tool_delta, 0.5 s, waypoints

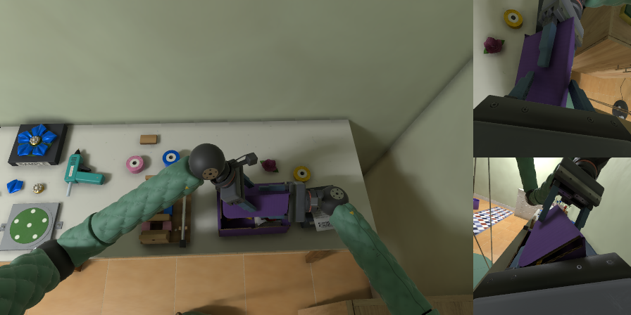R 95 861 314, -100 -1 -2, -1 -57 82, 68. L 59 839 322, 55 83 -11, 4 -15 -99, 68. Base. Camera 1786, 2 88 47, 100 -2 0

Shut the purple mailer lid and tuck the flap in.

R501500501500500501517 L499498501501500500499 B500500500
